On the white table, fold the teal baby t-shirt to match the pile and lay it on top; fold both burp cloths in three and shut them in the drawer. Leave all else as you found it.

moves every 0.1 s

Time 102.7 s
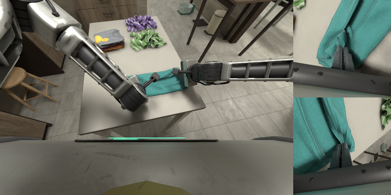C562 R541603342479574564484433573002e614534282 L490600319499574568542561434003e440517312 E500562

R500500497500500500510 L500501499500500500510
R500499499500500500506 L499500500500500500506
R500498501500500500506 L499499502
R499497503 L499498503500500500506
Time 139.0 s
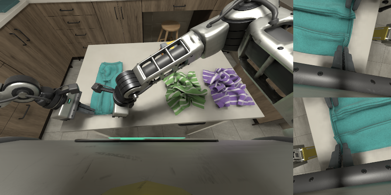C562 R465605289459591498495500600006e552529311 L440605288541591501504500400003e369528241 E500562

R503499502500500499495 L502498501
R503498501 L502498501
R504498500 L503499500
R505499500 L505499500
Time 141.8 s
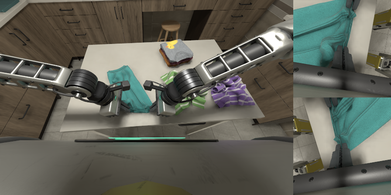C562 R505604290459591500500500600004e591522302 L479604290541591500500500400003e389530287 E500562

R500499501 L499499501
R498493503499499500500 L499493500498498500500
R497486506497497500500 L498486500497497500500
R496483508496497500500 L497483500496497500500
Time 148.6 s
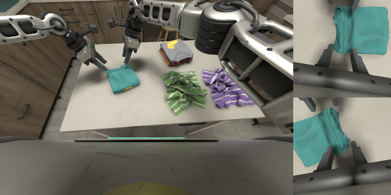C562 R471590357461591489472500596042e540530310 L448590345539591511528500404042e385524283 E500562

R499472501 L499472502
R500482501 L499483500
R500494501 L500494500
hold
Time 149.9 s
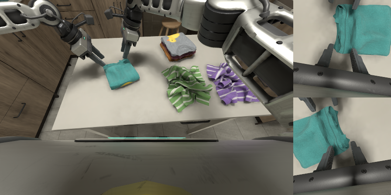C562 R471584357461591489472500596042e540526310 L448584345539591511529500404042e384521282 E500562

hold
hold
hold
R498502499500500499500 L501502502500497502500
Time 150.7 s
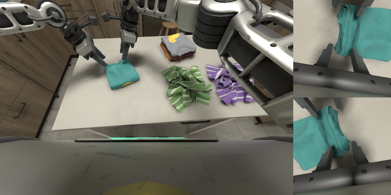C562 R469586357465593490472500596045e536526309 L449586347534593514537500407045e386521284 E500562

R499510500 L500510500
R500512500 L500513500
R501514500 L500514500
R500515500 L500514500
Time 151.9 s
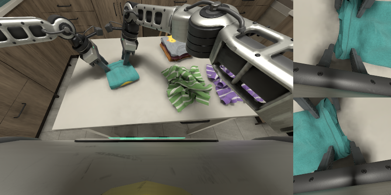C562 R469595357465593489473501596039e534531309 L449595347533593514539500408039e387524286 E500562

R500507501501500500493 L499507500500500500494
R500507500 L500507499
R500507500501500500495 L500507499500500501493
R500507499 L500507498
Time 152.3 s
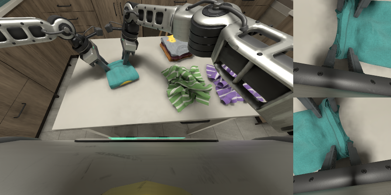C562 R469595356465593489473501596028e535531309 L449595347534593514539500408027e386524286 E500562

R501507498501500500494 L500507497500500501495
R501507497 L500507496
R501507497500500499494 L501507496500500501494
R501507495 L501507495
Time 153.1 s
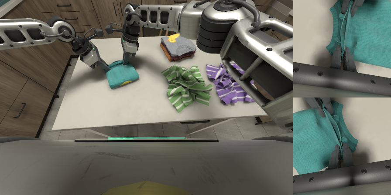C562 R470594353465593490473500596007e540529310 L451594344533593515539501408007e385524284 E500562

R501507496 L501507496
hold
R501507497 L500507496
hold
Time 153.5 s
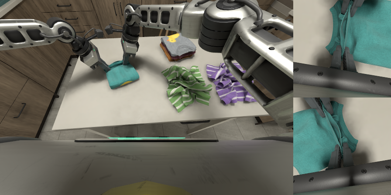C562 R470594353465593491473499596007e541529310 L451595343533593515539501408007e385524284 E500562

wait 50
R501506498 L500505498
R501504498 L500504497
R501504497 L500504497
R502504497 L501504497
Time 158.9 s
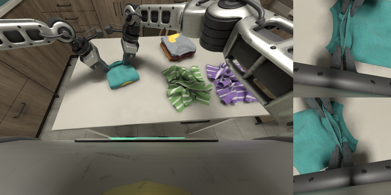C562 R470594352465593490473500596007e542529310 L451594342533593515539501408007e385524284 E500562

R504504496 L502504495
R505504494 L504504493
R506504492 L506504491
R508504491 L507504490
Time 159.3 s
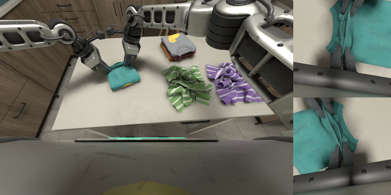C562 R472594349465593491473500596007e546528311 L453594340533593515539501408007e385524283 E500562

R510504489 L508504488
R511504487 L509504487
R512504485 L511504485
R513504484 L512504484e502495502
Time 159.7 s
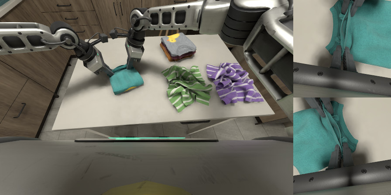C562 R477594344465593491473499596007e553525312 L457594334533593515539501408007e385524283 E500562

R515504483 L514504482
R516504482 L515504480
R517504480 L516504479
R516504480e521492497 L516504480
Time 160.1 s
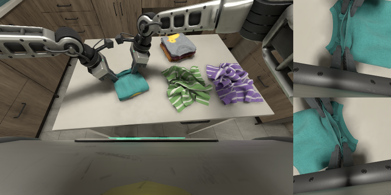C562 R483595336465593491473499596007e563523311 L464595327533593515539501408007e385523284 E500562

R511504487e512494498 L510504486
R505504494e505499499
Re501502500
hold
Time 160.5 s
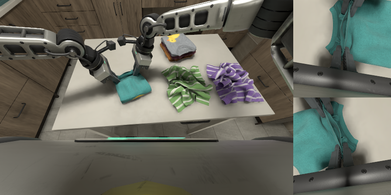C562 R485594334465593491473500596007e566521310 L466594325533593515539501408007e386523285 E500562

hold
R500504501499500500503 L499504501499501501505
R500504504499500500511 L498504503499500501510
R500504505 L497504504
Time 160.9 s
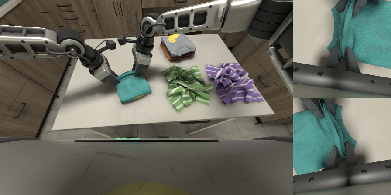C562 R484594335465593490473500596018e566522311 L465595325533593514539500408017e386523285 E500562

R499504505500500499508 L497504505499500500509
R499504506 L497504506
R499504505500500499509 L497503505500500501508
R499504505 L497503505
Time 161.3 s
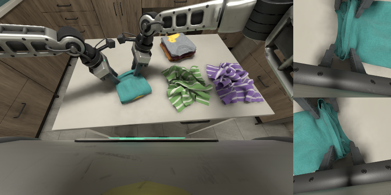C562 R484594337465593490473501596036e564522311 L464595327533593514539500408035e386523285 E500562

R499504504500499500508 L498503504500500500509
R499504505 L498504504
R500504503501500500508 L498503503500500501508
R500504504 L498503504
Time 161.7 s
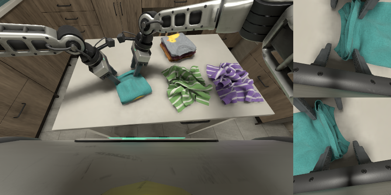C562 R483594339465593489472501596052e563523311 L464595329533593513539500408052e386523285 E500562

R500504503 L498504503
R500505502498500499500 L498504503498500499500
R500505502496500498500 L499504502496500498500
R500506502495500498500 L499505501495500498500
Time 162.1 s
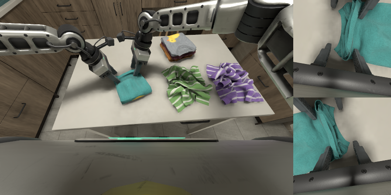C562 R483595339467593485472506596052e561524311 L464595329535593509539495408052e387523286 E500562

R500506501495500498500 L499505501495500498500
hold
hold
hold
hold
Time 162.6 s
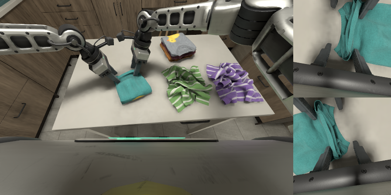C562 R483595339468593481473510596052e559525312 L464595329537593506539490408052e387524286 E500562

R501504500500500500496 L499504500500500501496
R501504499500500500492 L500504499500500501492
R501504499500500500500 L500504498499500500500
R501504499499500499496 L500504498499500500495
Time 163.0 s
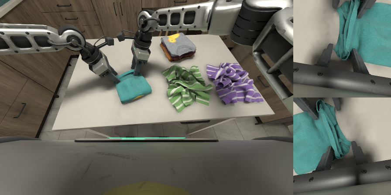C562 R484595339468593480473511596044e560526311 L464595329537593505539489408044e387524286 E500562

R501504498 L500504498499500500500
R501504498499500499496 L500504499499500500496
R501504497 L500504498
R501504498499500500495 L500504498499500500496
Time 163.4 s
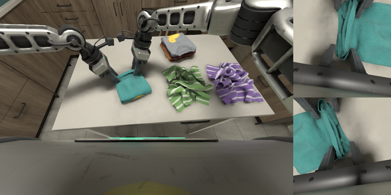C562 R484595338469592478473513595032e559526311 L464595328538592503538488409032e387524286 E500562

R501504497498500499500 L500504497498500500500
R501505498498500499496 L500504498497500500496
R501504497498499499500 L500504497497500500500
R501504497498500499495 L500504497497500499495
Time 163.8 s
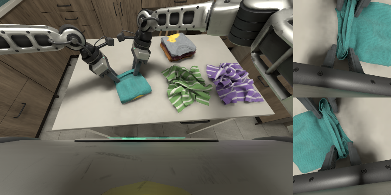C562 R484595337469592475473516595024e559526311 L465595327539592500538484409024e387524286 E500562

R501504497497500499500 L500504497497500499500
R501505498496500499496 L500504498497500499496
R501505497495500498500 L501504497496501499500
R501504497495500498495 L501504497495501499495
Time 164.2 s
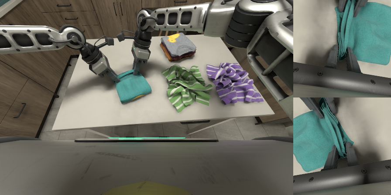C562 R484595336470591471473521594020e557527312 L465595326541591496538479410020e387525286 E500562

R501504496 L501504496496500499500
R501504497499500499496 L500503497498500500496
R501504497 L500503496
R501504497500499499494 L501503497500500500493
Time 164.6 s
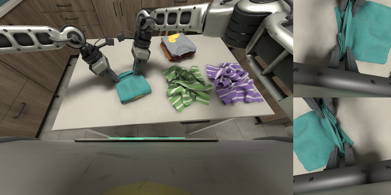C562 R484595335471590468473524593007e557527311 L465595325542591493537476410008e387525287 E500562

R502503497500499499494 L501503497500500500493
R502504498 L500504497
hold
hold
hold
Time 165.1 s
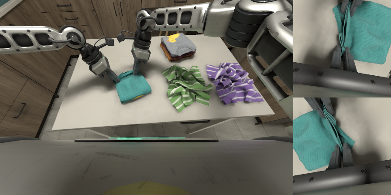C562 R485595334472591469473524593007e557527311 L466595325542590494537476410008e387525286 E500562

R501504499499500500500
hold
R501502498501500500500 L499502499500500501500
R502499498502500500500 L499499498501500502500
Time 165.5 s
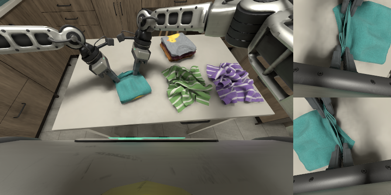C562 R485594334471591469473523593006e558527311 L466594325542591494538477410007e387525286 E500562

R502496498503500501500 L500496497503500502500
R501494498503500501500e506497500 L500495498503500502500e499492498
R501493498503500501490e506489499 L500494498503500502500e500495500
R501492499504500502500 L501493498503500501500e499495498
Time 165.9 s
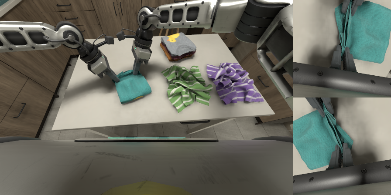C562 R485592333469591474473518595006e561524311 L466592323539592499538482409007e387523285 E500562

R500492499504500502500 L500493499504500501500
R500493499503500501500 L500492499504500502500
R500492500503500501500 L500492499504500502500
R501492499504500502500 L501493499503500501500
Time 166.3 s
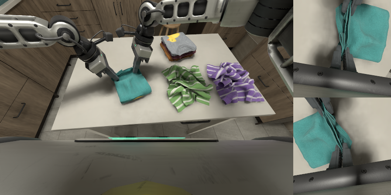C562 R485588333467592479472512595005e564520311 L466588323537593504539489408007e386520284 E500562

R501492499504500502500 L501493499503500501500
R500493499503500501500 L500492499503500502500
R500495499502500501500 L500494499503500501500
hold
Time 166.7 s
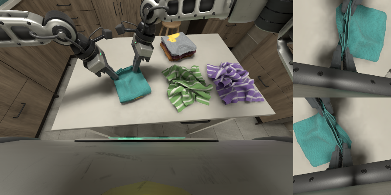C562 R485585332465592483472508596005e567518310 L466585322536593508539493408007e385519283 E500562

hold
hold
R500500500
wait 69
R501492495502500501500 L501492495502500501500
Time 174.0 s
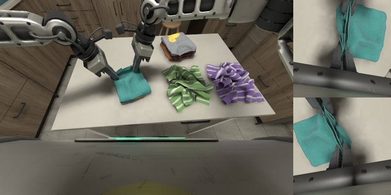C562 R485585332465592482472508596005e567518310 L466585323536593508539493408007e385519283 E500562

R503483489504500502500 L502483489503500502500
R504480488505500502500 L503480487504500503500
R504481489504500502500 L504481489504500503500
R504482491503500502500 L504482492504500502500
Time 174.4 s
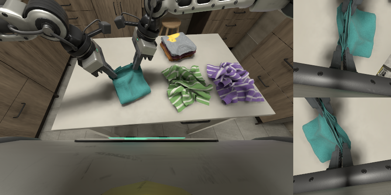C562 R487576327462592489472500596005e573511308 L468576317532594514539501408007e384515281 E500562

R504482492504500502500 L505482493504500502500
R504482494504500502500e510485494 L505483494504500502500
R505483496504500502500 L505483495504501502500
R506484497504500502500 L505483497504501502500
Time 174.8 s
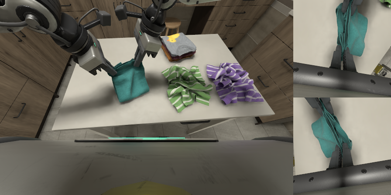C562 R489570325460591494473494596005e578506305 L469570315530593520539507408007e385511281 E500562

R505484499504500502500 L506484499503500502500
R505484501504500502500 L506485501504500502500
R506485502504501502500 L506485502504501502500e506487503
R507485503505502502500 L507485503504502502500
